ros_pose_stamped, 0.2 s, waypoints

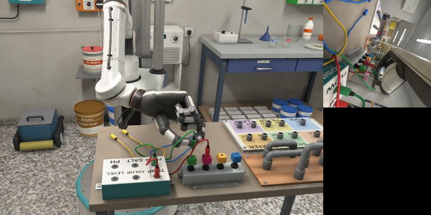R 703 336 134, 76 57 -32, -58 81 6, 0, tips 24 52 155, 27 78 157, 9 64 89, -15 62 79, -32 60 72. Base. Camera 1348 288 547, -90 -7 -43, -9 100 3
pose: {position: {x: 0.7030, y: 0.3361, z: 0.1344}, orientation: {x: -0.234, y: 0.779, z: 0.200, w: 0.546}}
gripper: {position: 0.0000}
thumb: {thumb_x: 0.0243, thumb_y: 0.0523, thumb_z: 0.1548}
index: {index_x: 0.0269, index_y: 0.0784, index_z: 0.1569}
middle: {middle_x: 0.0093, middle_y: 0.0644, middle_z: 0.0887}
ring: {ring_x: -0.0147, ring_y: 0.0615, ring_z: 0.0786}
little: {little_x: -0.0315, little_y: 0.0598, little_z: 0.0715}
base: {forward: 0.0000, left: 0.0000, turn_left: 0.000}

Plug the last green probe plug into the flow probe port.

pose: {position: {x: 0.7032, y: 0.3358, z: 0.1252}, orientation: {x: -0.234, y: 0.779, z: 0.200, w: 0.546}}
gripper: {position: 0.0006}
thumb: {thumb_x: 0.0256, thumb_y: 0.0615, thumb_z: 0.1507}
index: {index_x: 0.0281, index_y: 0.0697, index_z: 0.1523}
middle: {middle_x: 0.0093, middle_y: 0.0640, middle_z: 0.0880}
ring: {ring_x: -0.0151, ring_y: 0.0620, ring_z: 0.0780}
little: {little_x: -0.0303, little_y: 0.0587, little_z: 0.0723}
base: {forward: -0.0002, left: 0.0002, turn_left: 0.000}
